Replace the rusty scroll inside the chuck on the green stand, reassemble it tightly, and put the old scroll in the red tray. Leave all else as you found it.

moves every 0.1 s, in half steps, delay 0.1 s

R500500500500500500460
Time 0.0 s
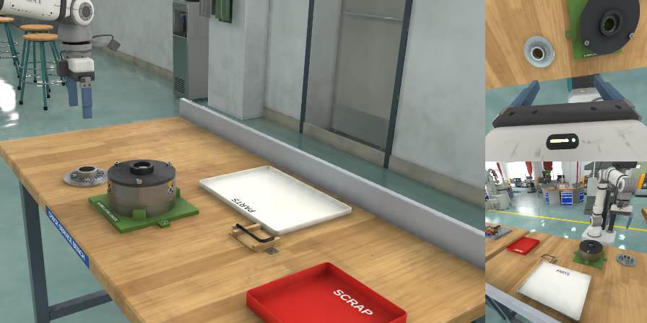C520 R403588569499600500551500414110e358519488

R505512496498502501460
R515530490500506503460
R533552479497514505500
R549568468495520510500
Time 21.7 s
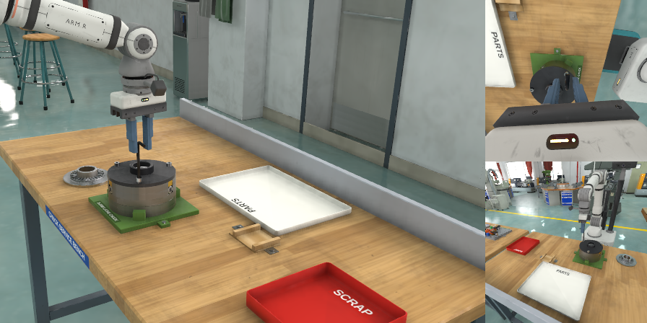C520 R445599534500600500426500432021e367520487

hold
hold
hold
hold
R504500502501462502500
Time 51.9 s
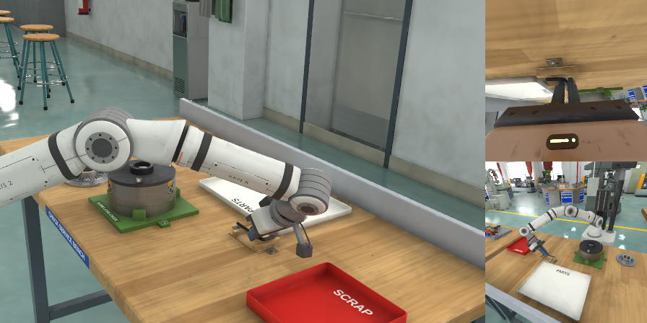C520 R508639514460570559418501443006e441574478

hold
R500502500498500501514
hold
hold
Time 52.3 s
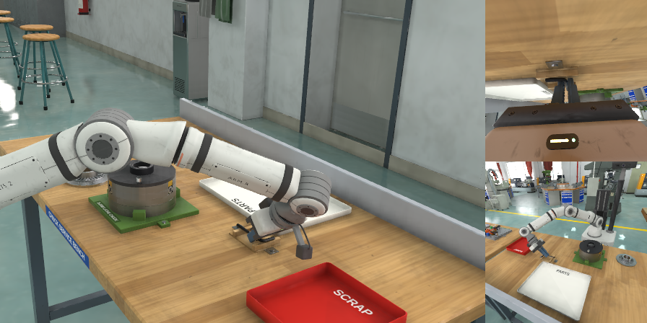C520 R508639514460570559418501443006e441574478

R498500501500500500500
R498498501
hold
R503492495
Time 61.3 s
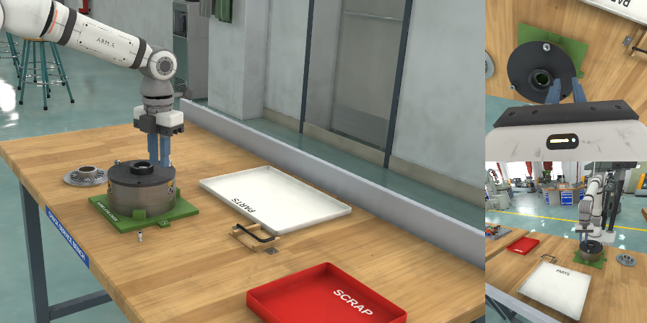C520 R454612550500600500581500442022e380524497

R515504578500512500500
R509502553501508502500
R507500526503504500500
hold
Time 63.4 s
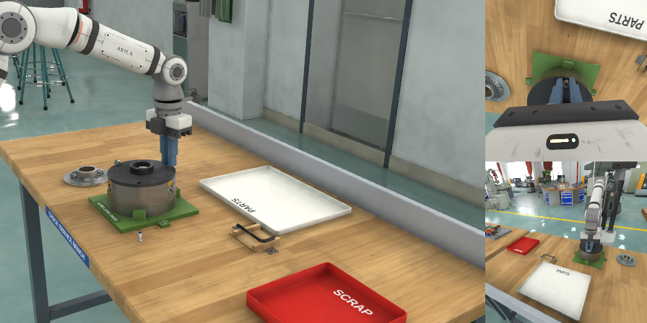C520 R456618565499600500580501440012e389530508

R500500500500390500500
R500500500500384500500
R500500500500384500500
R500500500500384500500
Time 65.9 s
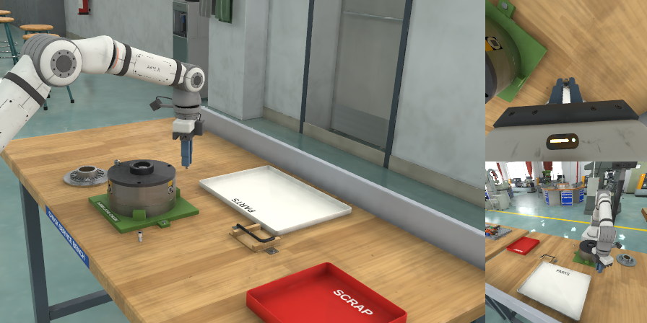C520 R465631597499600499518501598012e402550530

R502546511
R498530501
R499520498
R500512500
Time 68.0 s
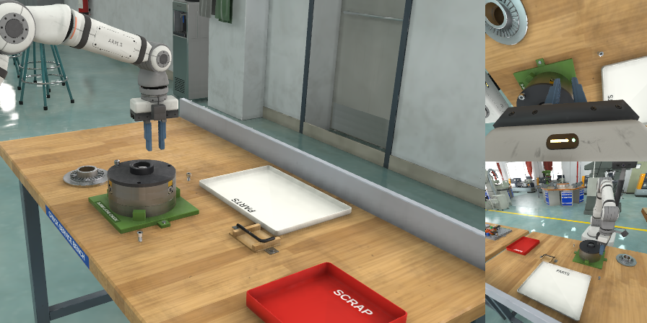C520 R444613580500600500594500535022e384530513

R426498434500600503500
R436502442500588503500
R451504456498568501500
R471502473498542501500
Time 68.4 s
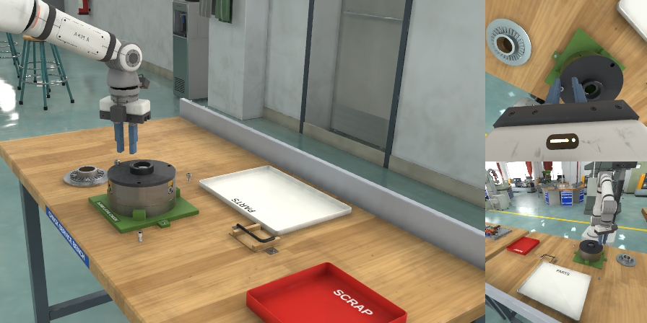C520 R429612566500600501594500466022e371522500

R488500489
R499500498500504500500
hold
hold
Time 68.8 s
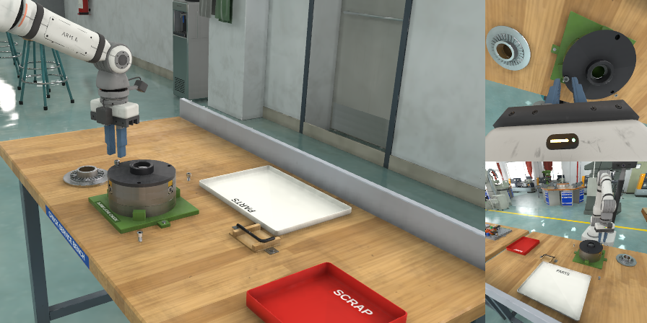C520 R425612562500600500586500449022e368521496

R499510498
R499522498
R500528500
R502524499
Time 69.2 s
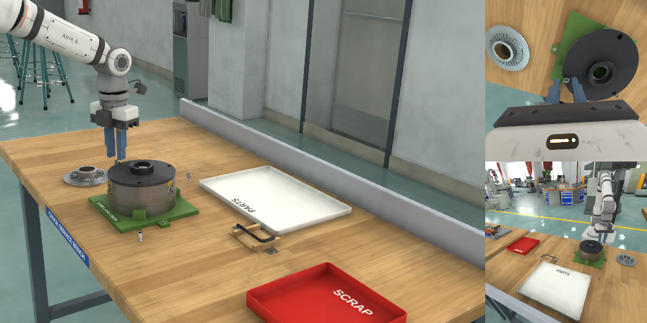C520 R425615562500600500586500449022e369521497

R502514499
R499504498
hold
R500500500500500500478
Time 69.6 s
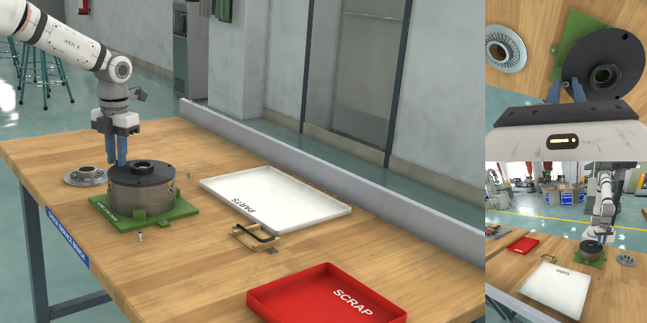C520 R425618562500600500586500449022e369522498

hold
hold
hold
hold
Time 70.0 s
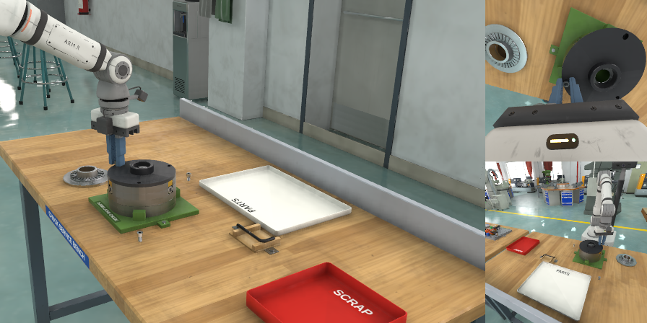C520 R425618562500600500586500449013e370522498

hold
R500498500500476500500
R500498500500430500500
R500498500500398500500
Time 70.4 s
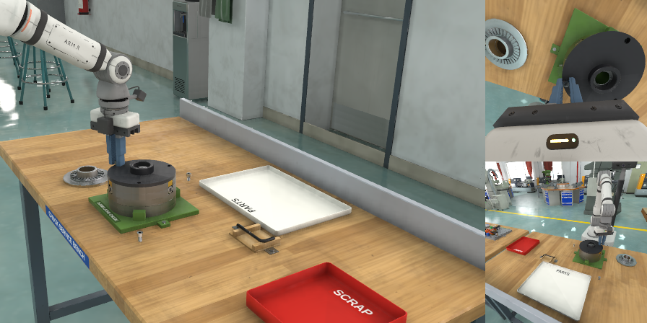C520 R425618562500600500592500460012e370522498

R500500500500386500500
R500500500500384500500
R500500500500384500500
R500500500500384500500
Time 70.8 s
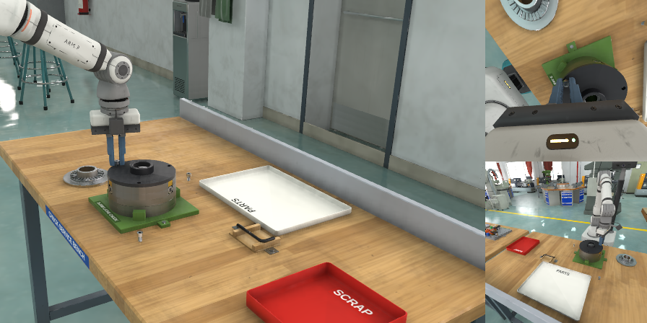C520 R425618562499600500592500539012e370522498

R500500500500384500500
R500500500500384500500
R500500500500384500500
R500498500500408500500
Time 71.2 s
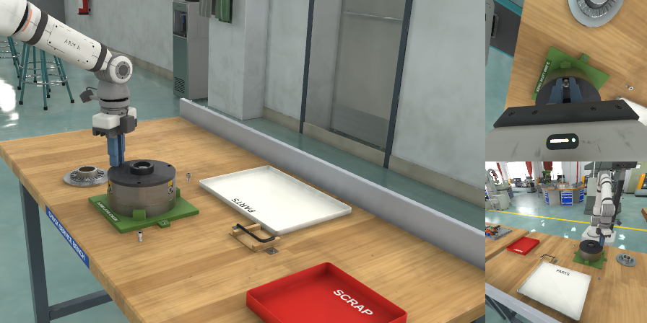C520 R425618562499600500532500595012e370522498

R500496500500452500500
R499494498
hold
hold
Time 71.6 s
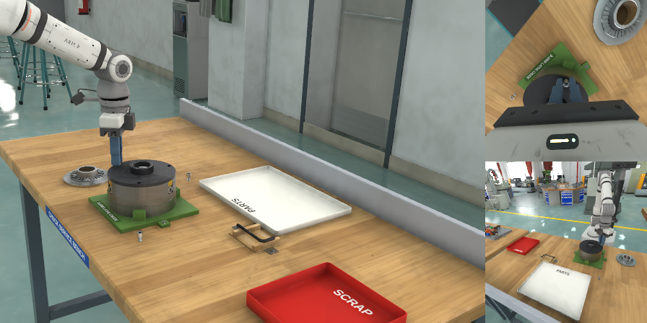C520 R425617562499600500501500600012e370522498

hold
R500482503
R502464509
R509466540
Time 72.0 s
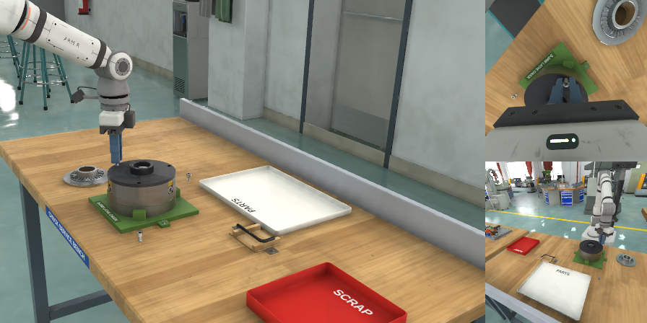C520 R425615562499600500501500600012e369521497

R515486575
R520522599
R521548603
R520568599
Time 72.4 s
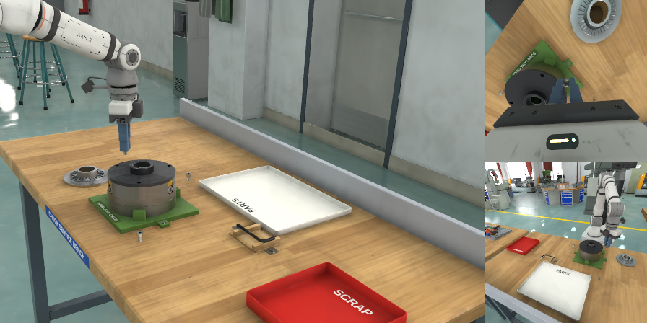C520 R428615578499600499501501600012e374525506

R518578593
R515580578
R513576560
R508564533
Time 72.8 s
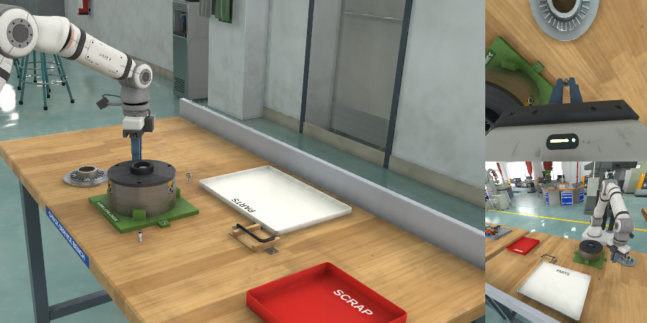C520 R432631596499600499501501600012e383535523

R503550513
R500532500502500499500
R500522500
hold
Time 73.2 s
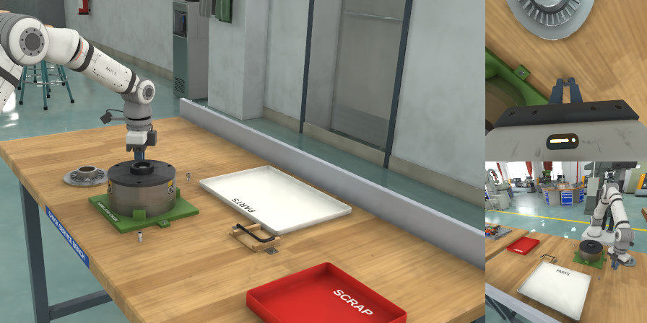C520 R432640599500600500501500600012e386540529

hold
R499508498500500500510
hold
hold
hold
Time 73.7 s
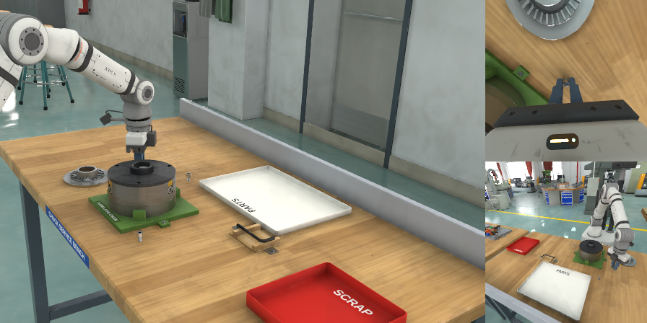C520 R432640599500600500501500600015e386540529

R500494500
R502474499500502500500
R502454493500512500485
R504436480500542500500
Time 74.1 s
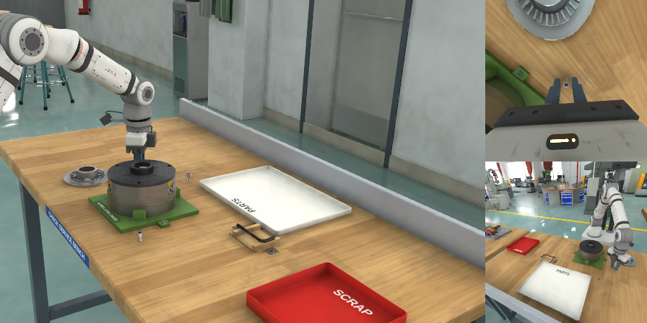C520 R432639599500600500502500600022e386540529

R505430466500576500500
R508436458500596500500
R509446455500602500500
R510452454500604500500
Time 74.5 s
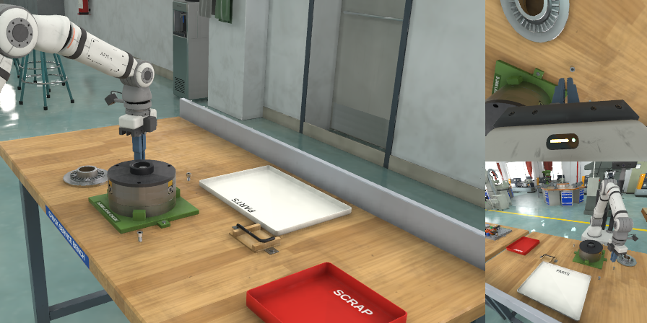C520 R433626593500600500547500588004e383534522

R509454455500606500500
R507458454500606500500
R509466455500606500500
R510474454500606500500
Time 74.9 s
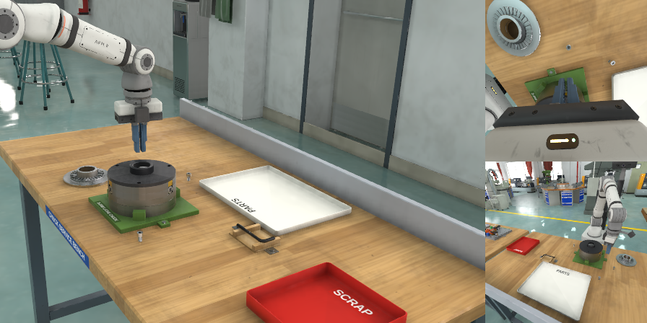C520 R435616583500600500595500532004e380529514

R510480454500606500500
R507488454500606500500
R509492455500606500500
R509498455500604500500
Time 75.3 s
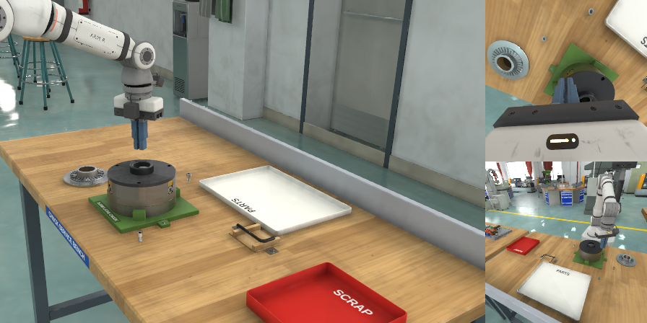C520 R438612574501600500590500457004e378526507

R510500454500604500500
R509502455501606502500
R509502455501606502500
R509502455500602500500
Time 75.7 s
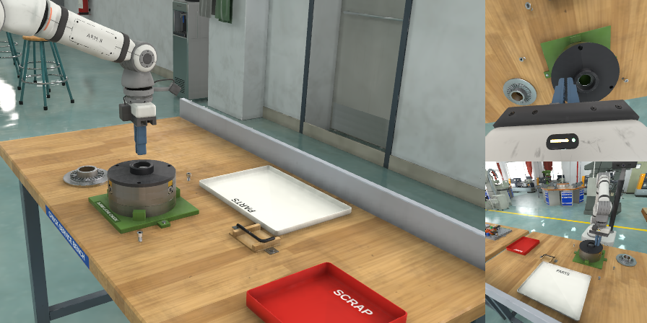C520 R440612564500600500536500407004e377524502

R508502458500596500500
R506500468500578500500
R505500475500558500500
R502500487500530500500
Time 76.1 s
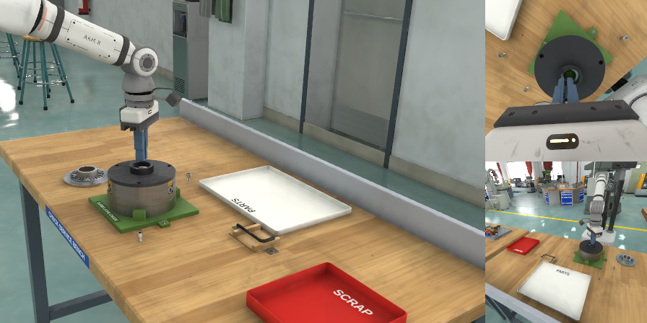C520 R441612556500600500470500405004e375523498

R502500496500510500500
R500500500
hold
R500500500
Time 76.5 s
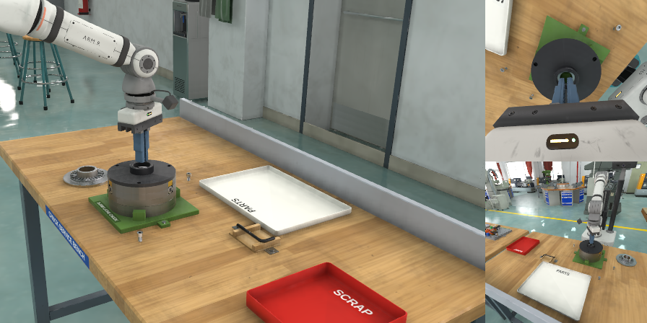C520 R442612554500600500457500410004e375523497

R500510500
R498518501
R497522500
R500520500500500500528
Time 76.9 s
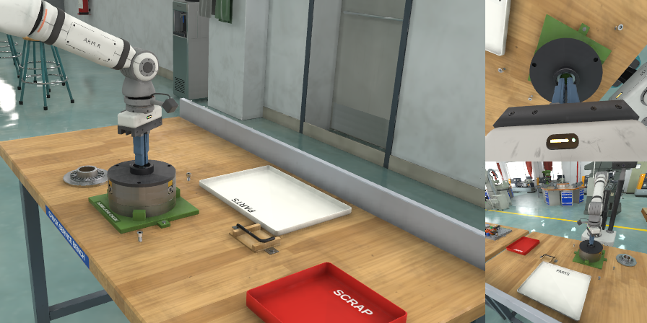C520 R441615554500600500457500410004e376523498

R500514500
R500508500
hold
hold
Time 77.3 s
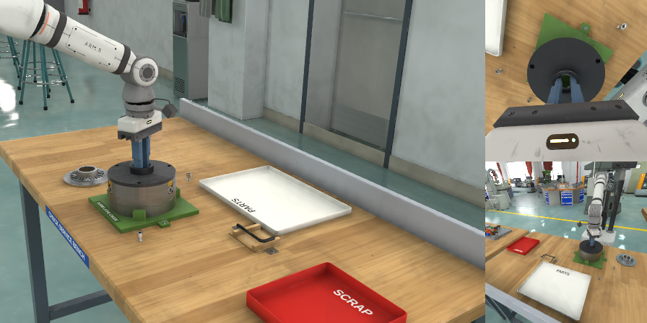C520 R441617554500600500457500410016e376523498

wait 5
R500498500
R500484500
R500462500
R500428503
R498410513500498500500
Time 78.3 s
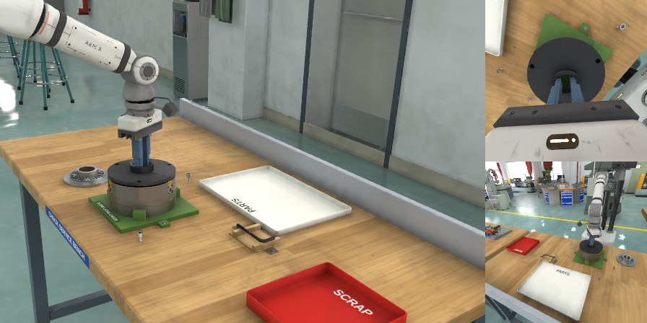C520 R442615555499600500457500410016e376523498

R491440553500492500500
R485482598500486500500
R480510623500482500500
R482512625502482499500
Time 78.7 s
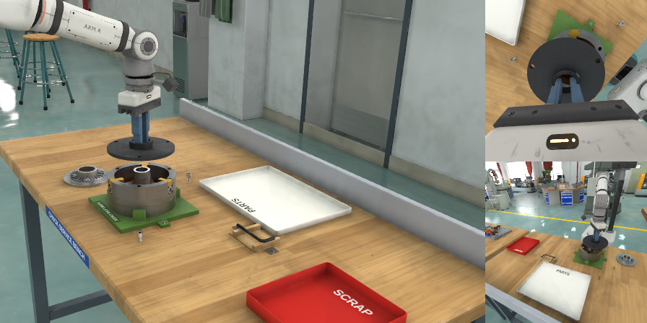C520 R440605565499600500462499408016e376524501

R479512622502482499500
R480516623502482499500
R482524622502482499500
R482534616502482499500
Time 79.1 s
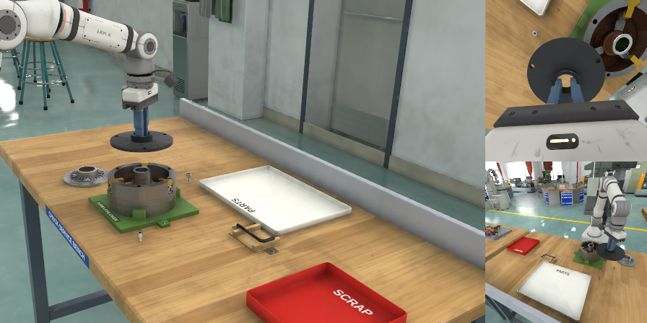C520 R436609591500600499474499403016e382531518

R481546612502482499500
R483556608502484499500
R485560604500486500500
R485560598500486500500
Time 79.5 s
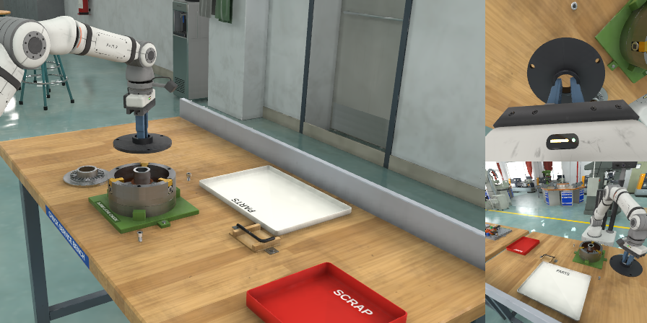C520 R432620615500600500487500401016e386544535

R489558576502488499500
R491554548502492499500
R497542521
R498528507
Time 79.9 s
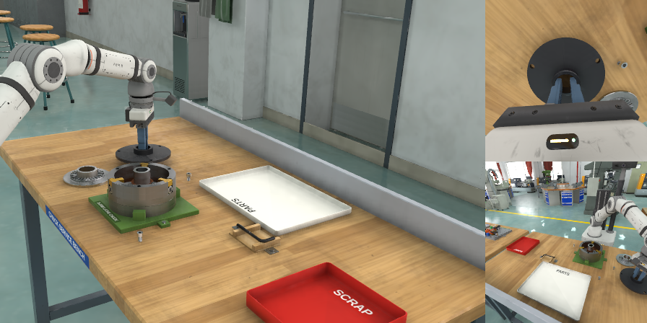C520 R429634631500600499495499400016e388558549

R500516497
R500510497
hold
hold
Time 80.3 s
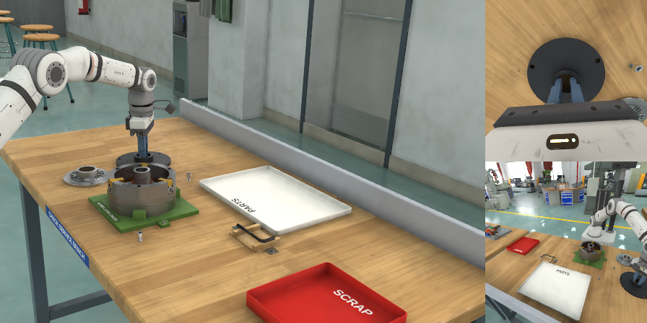C520 R429639632500600500495500400016e389560550

hold
hold
R500504497500498500492
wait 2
R500504500500500500500
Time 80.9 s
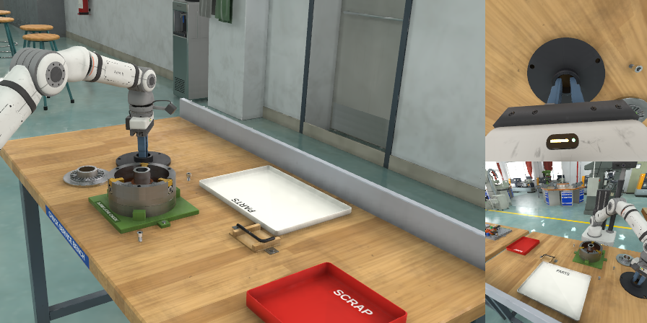C520 R429640632500600500495500400012e389560550

R500500500
R500494500
R500486500
R500480500
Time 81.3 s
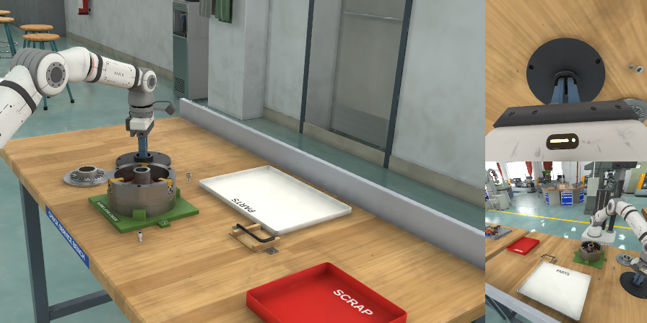C520 R429640632500600500495500400006e389560550

R500478500
R499464498
R500450494500504500513
R505438466500522500500
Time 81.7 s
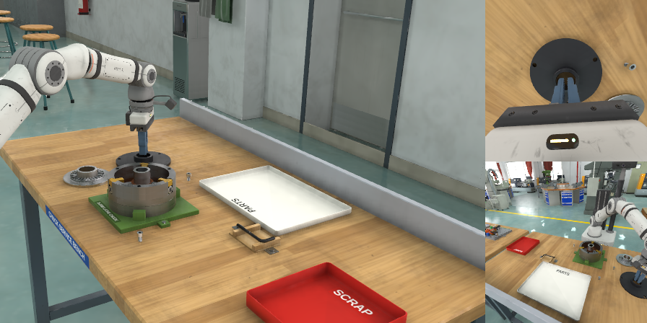C520 R429635632500600500495500400006e388559549

R511438434500542500500
R517448400500560500500
R519464382500574500500
R520474377500580500500
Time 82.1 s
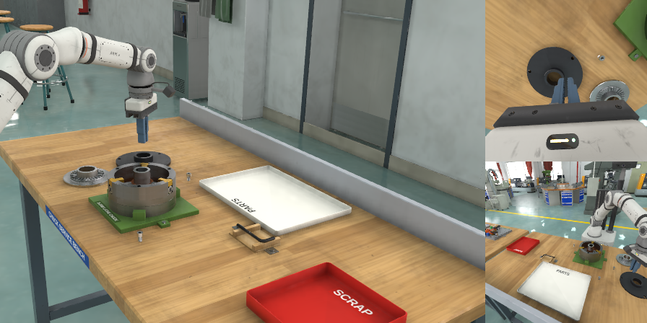C520 R431623620500600500469500405007e387548539

R521474375498580501500
R521474375498580501500
R521476375500578500500
R519482379500576500500
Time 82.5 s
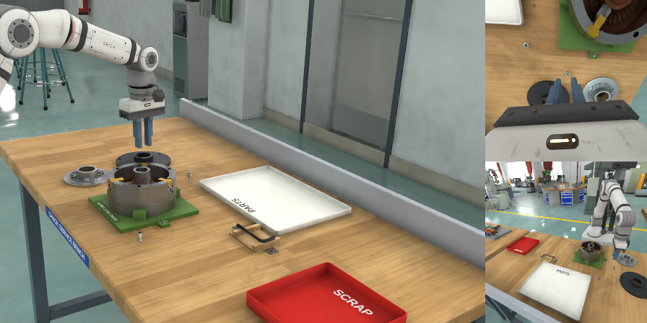C520 R436618594500600500422500438019e384534521

R517490389498572501500
R514498413498558501500
R510502438500540500500
R505502469500520500500
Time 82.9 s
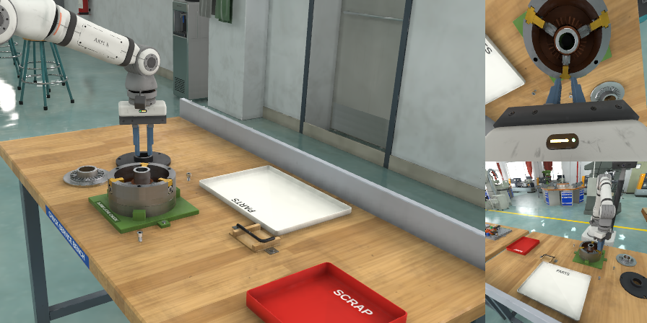C520 R440615571499600500401499484019e380527507

R502500490
hold
hold
R500518500
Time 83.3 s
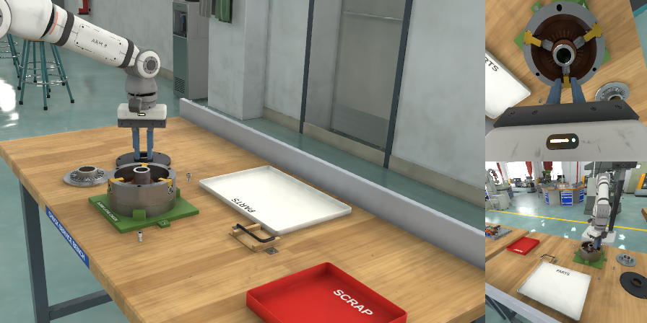C520 R441615567499600500400499493019e379526504

R498534501
R498538501
R500528500
R500516500
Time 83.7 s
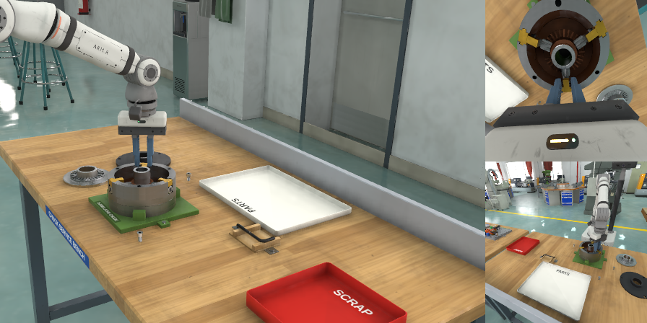C520 R440621567499600500400499492019e380526506

R500506500
hold
R500498500500500500481
hold
